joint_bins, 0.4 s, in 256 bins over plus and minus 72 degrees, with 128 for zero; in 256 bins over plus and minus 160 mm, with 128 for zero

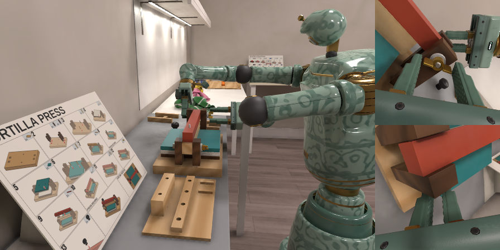R joints 103 11 -84 47 -85 85 7, 661 8 121, -1 64 -76, -1 76 64, 14. L joints 96 10 -110 118 47 -145 22, 544 7 120, 100 1 0, 1 -79 62, 45. Torso joints 227. Base. Camera 499 1071 397, 13 -95 -29, -99 -14 -1

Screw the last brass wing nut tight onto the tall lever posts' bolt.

128 128 128 128 128 128 128 0 108 133 147 127 99 142 181 103 127 128 128 128
